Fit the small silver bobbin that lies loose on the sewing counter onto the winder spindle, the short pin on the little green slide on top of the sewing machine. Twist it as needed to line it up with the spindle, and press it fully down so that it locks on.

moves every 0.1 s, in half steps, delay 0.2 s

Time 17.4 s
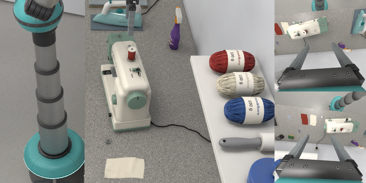C545 R513704533500600500490500600080e468659580 L522725628500600500490500599080e480678678

hold
hold
R497504497500500503500
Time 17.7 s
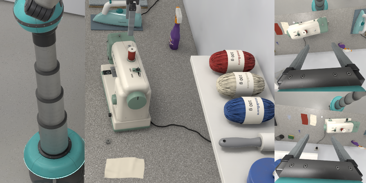C545 R513704532501600500490500600080e468659580 L522725628500600500490500599080e480678678

R496512493499498507500
R492518489497496511500
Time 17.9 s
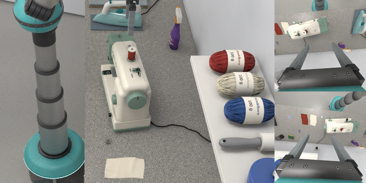C545 R513704532500600500490500600080e468659580 L522725628500600500490500599080e480678678

R489524486497496514500
R485530481497496517500
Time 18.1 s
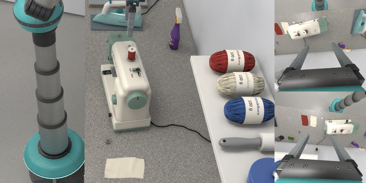C545 R512705531497600499489500599080e469660580 L522725628500600500490500599080e480678678

R480536477496494521500
R473538473494492525500
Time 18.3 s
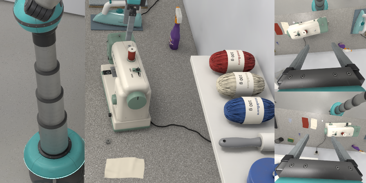C545 R511709529490599498487501599080e472662579 L522725628500600500490500599080e480678678

R469542471496490530500
R463544469496490532500e541534496
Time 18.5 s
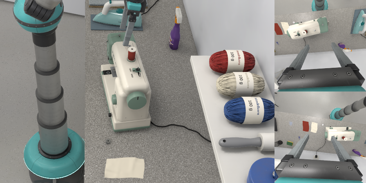C545 R509712527483598496485502599080e473663579 L522725627500600500490500599080e480678678

R458544466497490537500e545540498
R454540464498488541500e542542495
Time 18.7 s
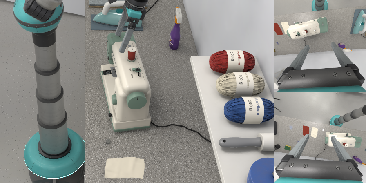C545 R505717524472596493481501598080e476665578 L522725628500600500490500599080e480678678

R447538463498488544500e542546492
R441536463500488548500e542552492
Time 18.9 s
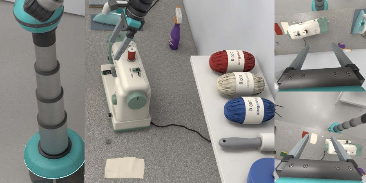C545 R499723519455589490476498597080e484672577 L522725627500600500490500600080e480678678

R435528463502488554500e542558492
R432520463505488557500e543564489
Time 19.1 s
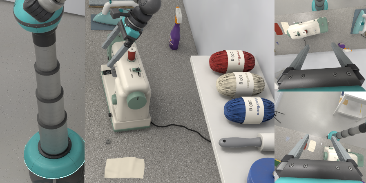C545 R494726516444582488473495596080e486675577 L522725628500600500490500599080e480678678

R432512466508488559500e540568489
R432500466509490564500e537574489
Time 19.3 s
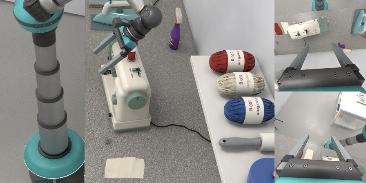C545 R487729512429569486470488595080e491681576 L522725628500600500490500599080e479678678

R434490467512492567500e535582488
R438480471514496568500e530584488
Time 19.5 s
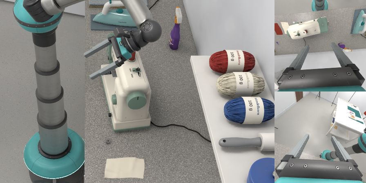C545 R480730508416552485470478593080e495688575 L522725627500600500490500599080e479678678

R445470476516500571500e524588485
R453462478519504574500e519594482
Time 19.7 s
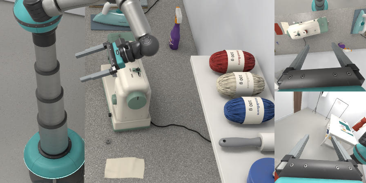C545 R471728503404523485477464590080e500702572 L522725627500600500490500599080e479678678

R466454483521510575500e510596485
R479448487521514575500e503598483
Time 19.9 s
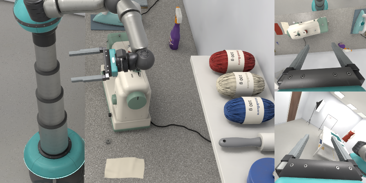C545 R466725502401504487486455588080e502706572 L522725627500600500490500599080e479678678

R493446490519518577500e496600484
R509446494518524578500e487600482
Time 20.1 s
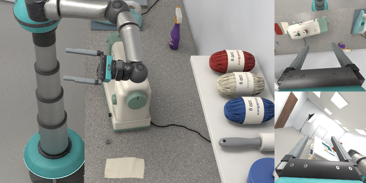C545 R463720500403476490504447585080e503717569 L522725628500600500490500599080e480678678

R524448499516530576500e480598477
R540454503514536576500e472598480
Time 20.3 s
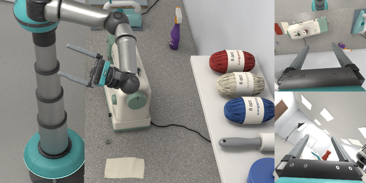C545 R463712499417444496532447578080e502733566 L522725628500600500490500599080e480678678

R554464506508540576500e463596477
R562476509504542575500e456592478
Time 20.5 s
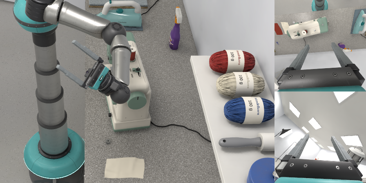C545 R467707499437423502557456570080e499744564 L522725628500600500490500599080e480678678

R572490510499544574500e449588477
R581504511492548572500e442582476
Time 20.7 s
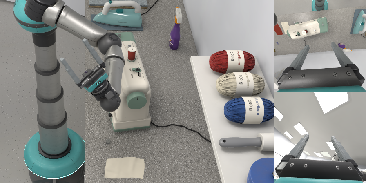C545 R474704500462408509577474559080e494754561 L522725628500600500490500599080e479678678

R585522512485548571500e435576474
R583538511478548569500e429570474
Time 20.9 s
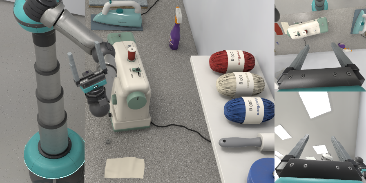C545 R483704501491402516590499544080e488763559 L522725628500600500490500599080e479678678

R581554511473546566500e427562474
R576568509467544563500e424554477
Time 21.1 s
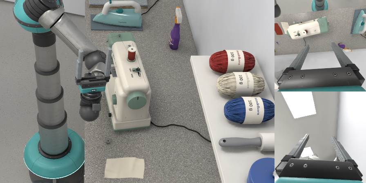C545 R492708502520405522593526526080e480770556 L522725627500600500490500599080e479678678

R569582508463542562500e422548478
R557594503460538559500e421540477
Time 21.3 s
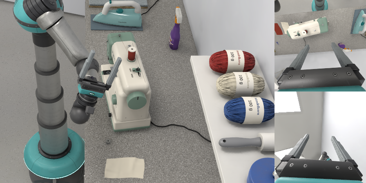C545 R499713503540412527589544511080e477774555 L522725627500600500490500599080e479678678

R547602502456532558500e420532478
R534606500453528555500e421524477
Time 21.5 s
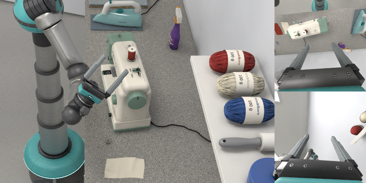C545 R507725504568433531573567485080e464781551 L522725628500600500490500599080e479678678

R521612496450522552500e422518478
R509612494450518549500e424512477
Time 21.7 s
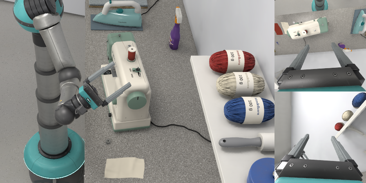C545 R511737504583455533555576465080e455784548 L522725627500600500490500599080e480678678

R497610491450512549500e427508480
R487608490450508546500e431502478
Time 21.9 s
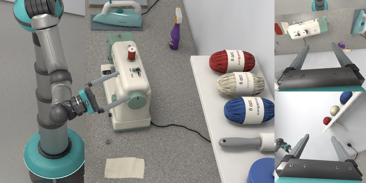C545 R512749503592478533537576447080e447785546 L522725628500600500490500599080e480678678

R477602486453504543500e434498481
R470594484456502541500e438494483
